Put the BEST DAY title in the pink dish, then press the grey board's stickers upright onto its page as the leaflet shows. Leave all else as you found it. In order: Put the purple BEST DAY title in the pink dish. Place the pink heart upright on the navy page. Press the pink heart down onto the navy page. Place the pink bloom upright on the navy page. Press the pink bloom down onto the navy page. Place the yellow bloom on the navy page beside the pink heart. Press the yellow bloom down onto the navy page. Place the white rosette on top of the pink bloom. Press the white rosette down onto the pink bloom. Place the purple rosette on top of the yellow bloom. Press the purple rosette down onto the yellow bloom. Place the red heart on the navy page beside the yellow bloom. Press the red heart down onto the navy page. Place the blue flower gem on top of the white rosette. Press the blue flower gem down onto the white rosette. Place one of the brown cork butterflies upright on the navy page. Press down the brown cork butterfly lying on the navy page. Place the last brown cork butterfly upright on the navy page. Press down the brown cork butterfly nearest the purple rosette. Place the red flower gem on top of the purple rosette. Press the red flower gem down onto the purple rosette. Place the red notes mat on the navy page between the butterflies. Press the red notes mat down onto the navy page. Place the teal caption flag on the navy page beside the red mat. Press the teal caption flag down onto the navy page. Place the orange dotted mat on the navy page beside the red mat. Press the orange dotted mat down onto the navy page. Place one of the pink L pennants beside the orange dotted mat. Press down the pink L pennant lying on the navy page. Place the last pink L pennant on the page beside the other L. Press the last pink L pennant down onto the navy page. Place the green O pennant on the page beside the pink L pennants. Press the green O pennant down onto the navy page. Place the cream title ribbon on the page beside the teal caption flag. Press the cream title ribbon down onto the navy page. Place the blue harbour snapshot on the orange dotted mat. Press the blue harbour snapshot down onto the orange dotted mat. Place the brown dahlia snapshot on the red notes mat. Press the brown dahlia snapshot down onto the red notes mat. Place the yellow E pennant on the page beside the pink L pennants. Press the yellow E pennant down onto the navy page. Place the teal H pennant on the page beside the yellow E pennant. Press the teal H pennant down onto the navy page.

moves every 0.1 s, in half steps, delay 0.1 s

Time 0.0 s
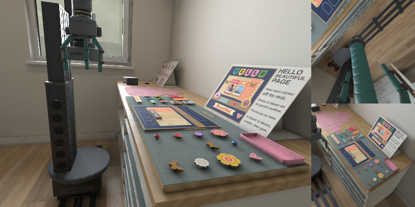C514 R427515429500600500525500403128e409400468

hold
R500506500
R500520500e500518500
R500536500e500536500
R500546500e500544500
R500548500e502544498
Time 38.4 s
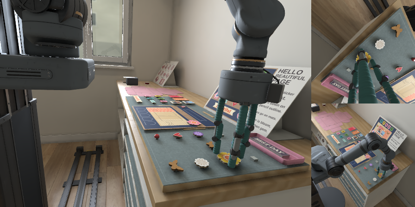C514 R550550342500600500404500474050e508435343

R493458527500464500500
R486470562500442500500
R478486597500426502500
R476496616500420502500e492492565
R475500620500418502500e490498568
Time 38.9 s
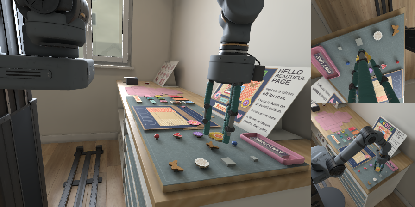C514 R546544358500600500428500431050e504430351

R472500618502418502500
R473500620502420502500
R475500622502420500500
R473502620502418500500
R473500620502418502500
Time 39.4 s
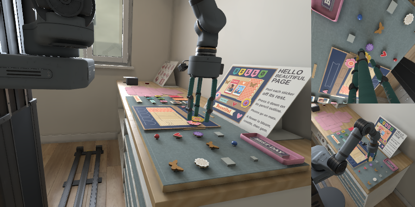C514 R539544395500600500506500400050e502429375

R475500620500420502500
R475500620500420502500
R475500620502418500500
R475500620502418500500e491518576
R472500618500418500500e490522578
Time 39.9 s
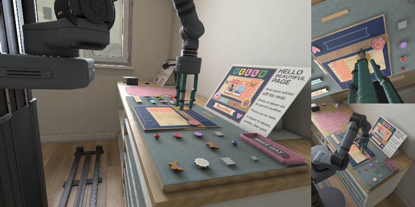C514 R532544428499600500575500433050e501432397

R473500620500418500500
R474502616502418500500
R480510597502420500500
R485516572502422500500
R491520541502436500500
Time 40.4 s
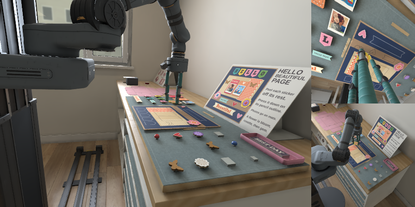C514 R526545454499600499600501497050e499437414

R498522516500454500500
R500514504500476500500
hold
hold
R500500498
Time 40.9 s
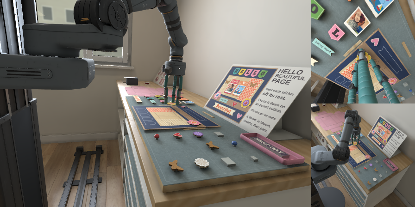C514 R526549458500600499597501526050e499440420

R500502498
R500512500502500500500
R498522502
R498522500
R500516500
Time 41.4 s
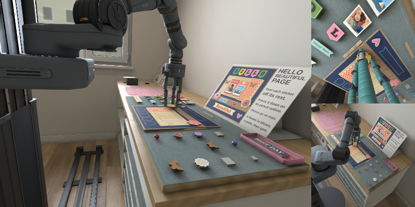C514 R525552458500600499597500526050e500441420

R500510500
R500504500500502500510
R500502500500500500509
R500500500500500500500
hold
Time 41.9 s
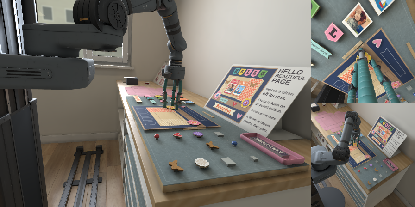C514 R525554458500600499597500526059e500443421

hold
hold
R500492500
R500484500
R495488505
R491496509500500500471
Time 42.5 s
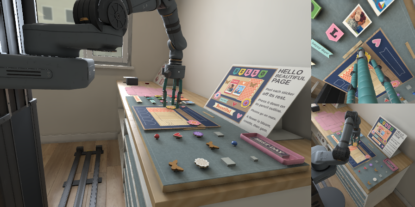C514 R525551458500600500597500526059e500441420

R488500514
R488500514
R487500512
R489502511
R493506507
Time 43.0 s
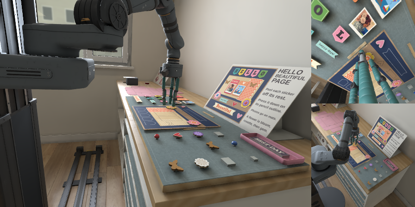C514 R522551462500600500597500526031e498442423

R498510502
R500512500
R500510500
R500506500
hold
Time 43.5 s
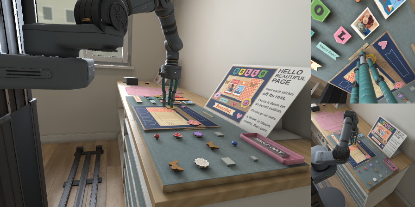C514 R522553462500600500597500526030e498443424

hold
R500492500
R500476498500502502500
R501458490500518500500e493480479
R502452471500536500524
R506466433500558500500
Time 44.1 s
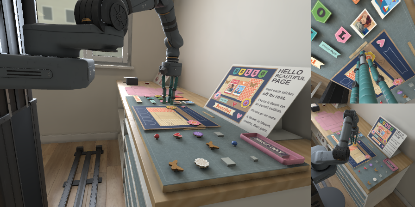C514 R522547461500600499599500516030e496438419

R509486396500574502500
R511498376500580502500
R512498371500582500500
R510500374500582500500
R510500374500582502500
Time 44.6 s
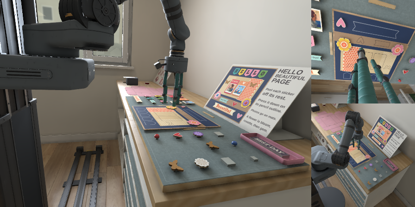C514 R524544434500600500589500454054e496431400

R512500373498582502500
R512500371498582502500
R510500372498582500500e494488416
R512500373498580500500e489492415
R512500373498580500500
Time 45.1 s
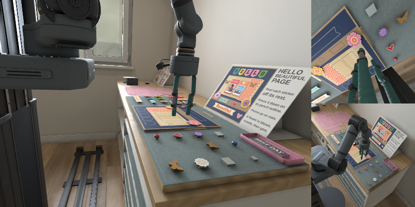C514 R526544399500600501530501405054e495426377

R510500374500582500500
R512500373500582500500
R510500372498580500500
R512502371498580500500
R513502375498582500500
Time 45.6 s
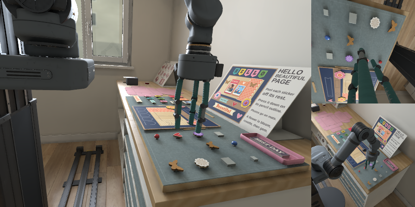C514 R529544364500600501454501411054e493424354

R511506392498582500500
R507510412498578500500
R505518447498564500500
R503524479498544500500e504522487
R501516496498522498500e502516498
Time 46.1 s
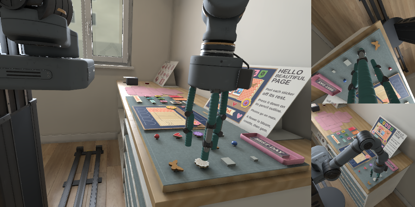C514 R531547337500600501405500469054e494429338

hold
hold
R500500502500500500500
hold
R500502500500500500491
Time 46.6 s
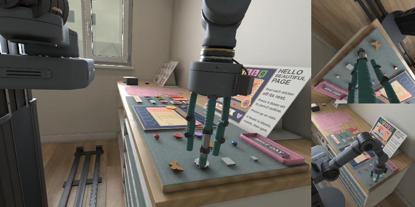C514 R531548337501600501403501475054e494429338

R502512500
R504520500498500502500
R502520500
R502516500
R500510500
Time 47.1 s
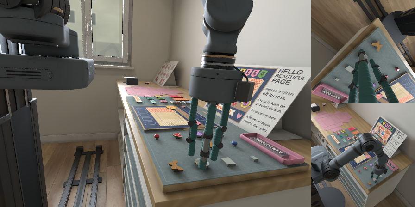C514 R532552337499600500403499475045e497431338

hold
R500502500
hold
R500500500500500500483
hold
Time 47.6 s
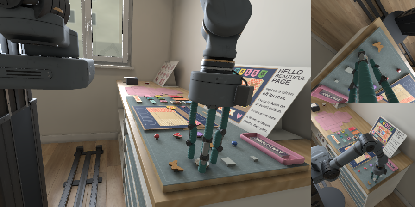C514 R532553337499600500403499475045e497432338

hold
hold
hold
hold
R500500500500500500495
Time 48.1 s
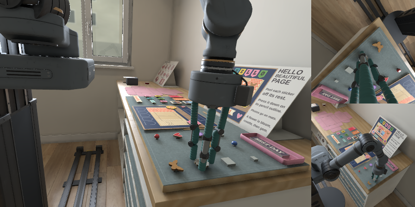C514 R532553337499600500403499475032e497432338

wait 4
R500488500
R500476500500496500500
R500466504500478500500
R502462516500456500500
R507470541500428500500
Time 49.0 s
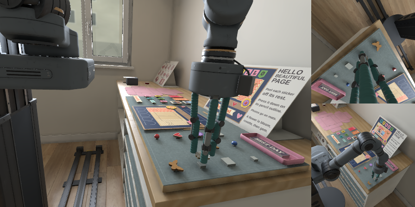C514 R532546338500600500409500459032e494428339

R510482565500408502500
R512492583500400502500
R516498593502398500500
R514500597502396500500
R514500599502396500500e515510559
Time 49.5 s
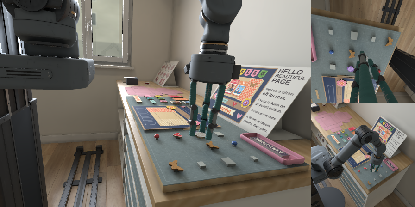C514 R536544361500600500480500402032e498426353

R516500599502398500500e515510559
R514500597502398500500e515510559
R516502597500398500500e518516562
R516500597500398500500
R514500595502398502500
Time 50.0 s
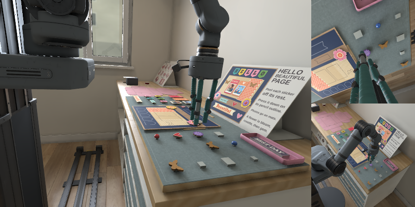C514 R540544387499600500570500429032e502430370

R513502589502398500500
R513506569502398500500
R508512549500402500500
R503516526500420500500
R501516510502442500500
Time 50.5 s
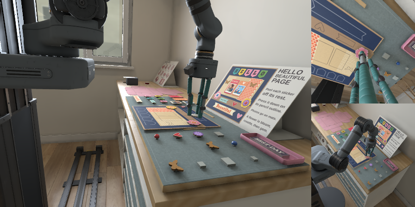C514 R543546404499600499599501512032e507433383

R500510502502468500500
hold
hold
hold
R498512500
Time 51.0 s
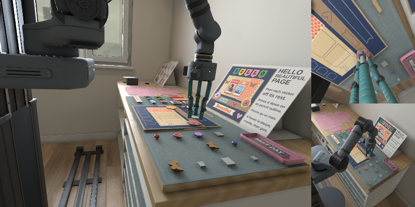C514 R543548405499600499597501526032e507434383

R498522500500500498500
R498522500
R500514500
R500510500
R500506500500500500510
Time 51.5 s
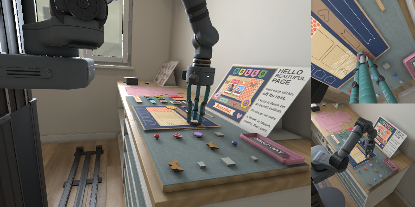C514 R543552405500600499597500526032e508436384

R500502500500500500509
hold
hold
hold
hold
R500490500
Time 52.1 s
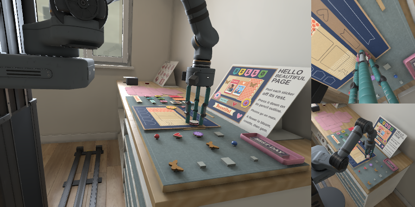C514 R543553405500600499597500526041e508436384

R500484502
R497488504
R493496507500500500477
R491500509
R491500509e495504505
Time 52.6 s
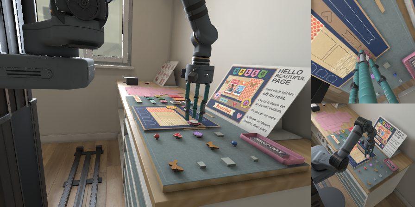C514 R542550406500600499597500526038e507435384

R491500509e492502503
R491502509e495502505
R495506505e498506502
R498510502e502506504
R500512500e504506503
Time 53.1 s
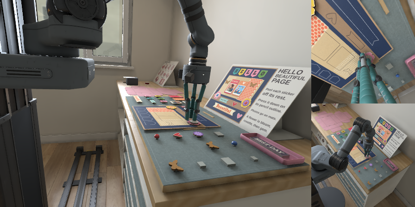C514 R540551408500600499597500526018e506436386

R500512500
R500508500
hold
R500508500
hold
R500506500
R500494500
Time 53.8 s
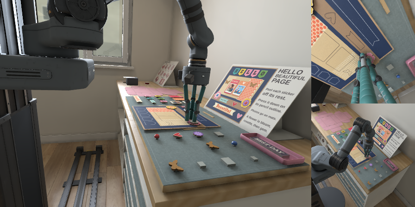C514 R540552408500600499597500526018e506436386

R500480500500504502500
R500472498500522500500
R499472494500544500535
R500476488500572500500
R501480480500594500500
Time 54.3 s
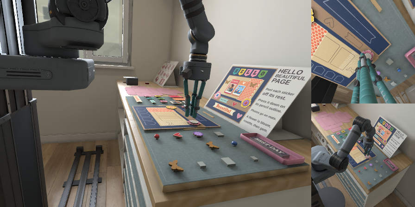C514 R540547407500600499600500509018e504433384

R501488464500602500500
R502494451500602500500
R501498443500602500500e493496459
R501498441500602500500e490500455
R501500441500602500500
